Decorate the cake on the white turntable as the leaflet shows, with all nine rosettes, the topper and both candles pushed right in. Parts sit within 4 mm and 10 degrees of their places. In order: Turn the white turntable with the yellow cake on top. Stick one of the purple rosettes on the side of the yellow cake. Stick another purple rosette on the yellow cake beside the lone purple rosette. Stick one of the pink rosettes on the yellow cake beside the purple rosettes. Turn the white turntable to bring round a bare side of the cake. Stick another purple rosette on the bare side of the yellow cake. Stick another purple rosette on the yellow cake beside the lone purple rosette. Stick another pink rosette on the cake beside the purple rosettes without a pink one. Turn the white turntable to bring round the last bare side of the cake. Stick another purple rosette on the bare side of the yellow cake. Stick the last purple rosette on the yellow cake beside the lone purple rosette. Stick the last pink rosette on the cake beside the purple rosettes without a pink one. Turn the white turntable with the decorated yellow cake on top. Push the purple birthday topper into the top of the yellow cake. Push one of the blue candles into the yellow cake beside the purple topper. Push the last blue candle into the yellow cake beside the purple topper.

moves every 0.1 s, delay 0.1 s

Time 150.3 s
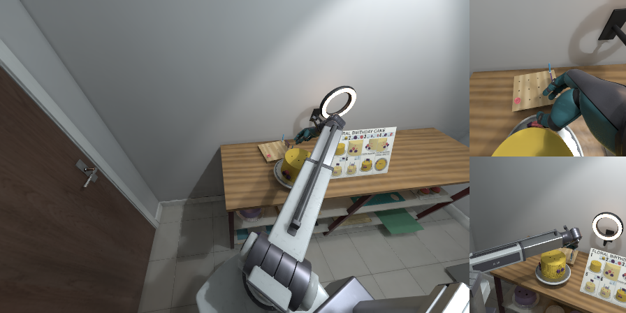C545 R590654438447584487519526595036t515522622i524573623m506573623r492531578l482532570e601609395

R450532520508486475500
R451535514509486475500
R454536509509486475500
R458536505508486475500
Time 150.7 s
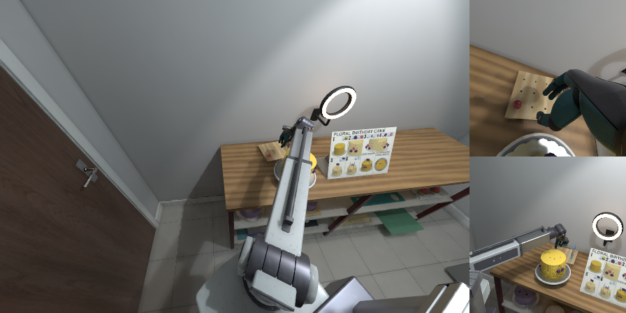C545 R574666444479597490507512599036t515522622i524573623m506573623r492531578l482532570e580615399

R463534501508487476500
R470530497507488478500
R480525496506490482500
R488520497505492486500
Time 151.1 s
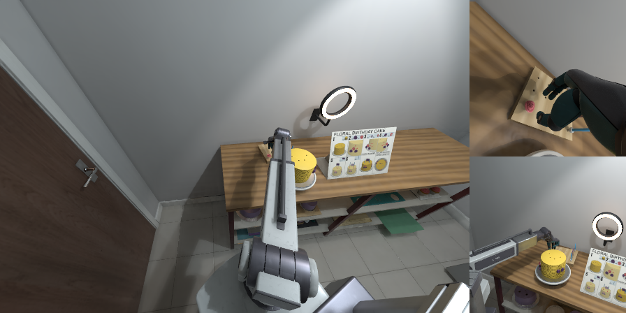C545 R561681445516599500490502599036t515522622i524573623m506573623r492531578l482532570e553629394

R494514498503494491500
R497509500502497495500
hold
hold
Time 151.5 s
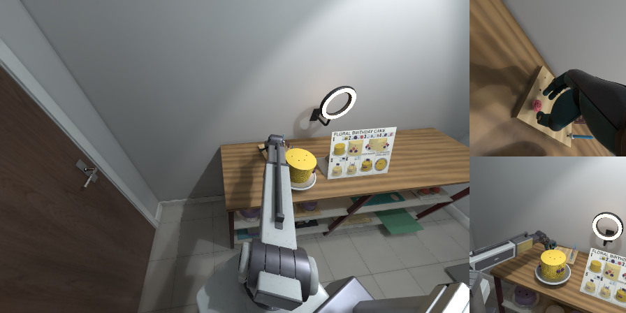C545 R560685445526597504484500599036t515522622i524573623m506573623r492531578l482532570e549633391

R500500500
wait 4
R500501500
hold
hold
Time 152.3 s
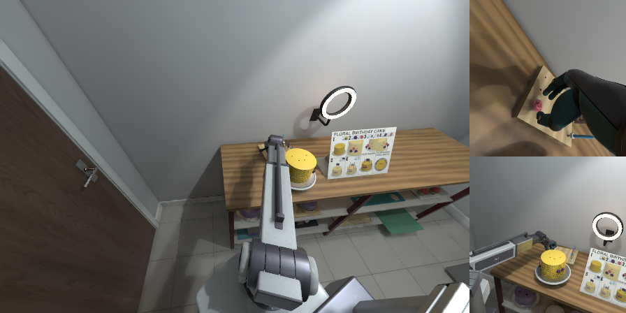C545 R560685445525597504484500599036t515522622i524573623m506573623r492531578l482532570e550633391

R500500501
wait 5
R498505500t500504500i500499500m500497500
R498511500499499499500t500505500i500497500m500496500
R498512500t500505500m500496500
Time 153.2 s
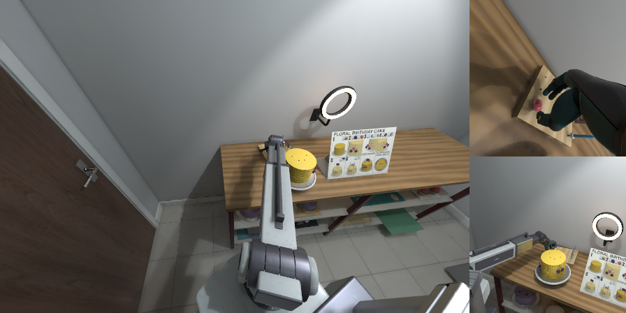C545 R560687445525597504484500599033t515524622i524572623m506571623r492531578l482532570e549635391

R499510500500500500500t500504500m500496500
R499506500t500504500i500498500m500496500
R500502501t500504500m500496500
Rt500499500i500498500m500501500
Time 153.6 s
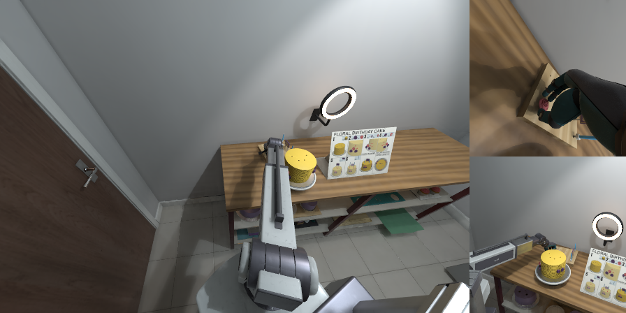C545 R560690444526597504484500599024t515529622i524569623m506567623r492531578l482532570e549637391

Ri500498500
hold
Ri500498500
Ri500498500
Ri500498500
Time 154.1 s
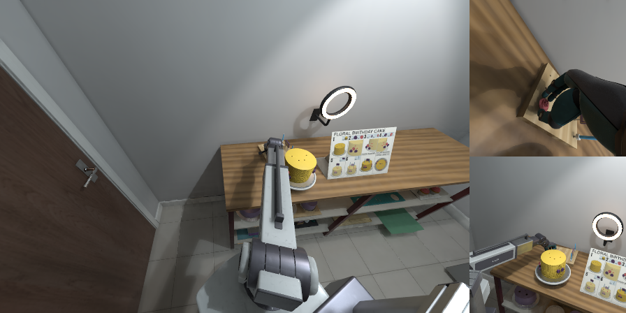C545 R560690445526597504484500599024t515527622i524566623m506568623r492531578l482532570e549637391

Ri500498500
Ri500497500
hold
hold
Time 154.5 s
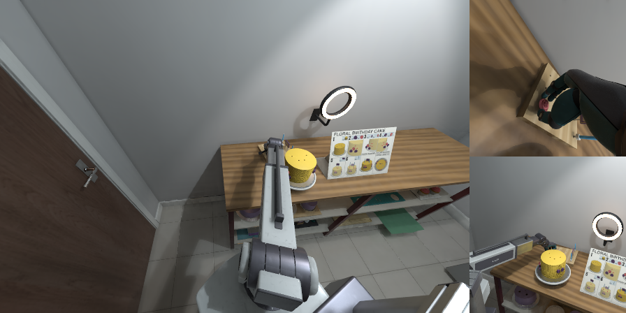C545 R560690445526597504484500599024t515527622i524564623m506568623r492531578l482532570e549637391

Rt500506499i499500500m500498500r500500499l500500499
Rr500499496l501500497
Ri499499500l501499496
Rt501505499i500496499m500497499r500499496l501499496
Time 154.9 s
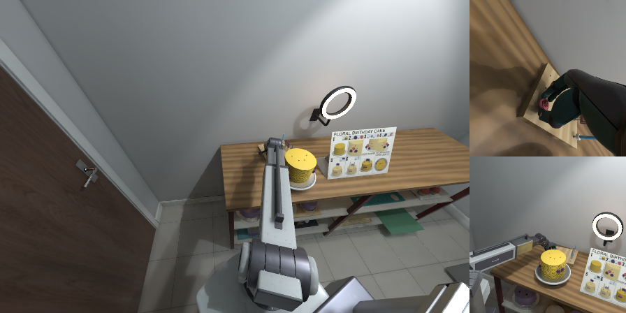C545 R560690445526597504484500599022t515529622i523565623m506567623r492531576l482532568e549637391

Rt501506499i500495499m500496499r500499496l501499496
Rt501507498r500499496l501500496
Rt501508498r500499496l501500496
Rt501509497i499495499m500496498r500499496l501500496
Rr500499496l501500497
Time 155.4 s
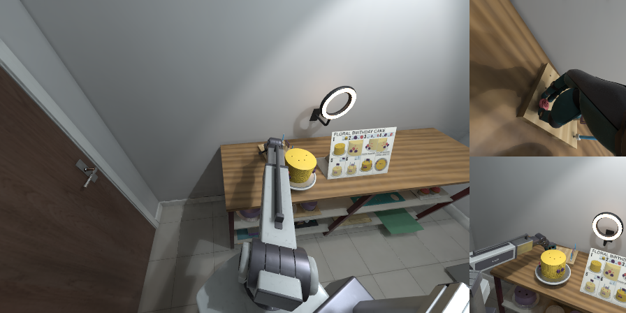C545 R560690445526597504484500599020t515530622i524564623m506566623r492529571l483531562e549637391

Rr500499496l501500497
Rr500500496
Ri499494499l500500498
R499499500t501509497m500495499r500500497
R499493500t501510497r500500497
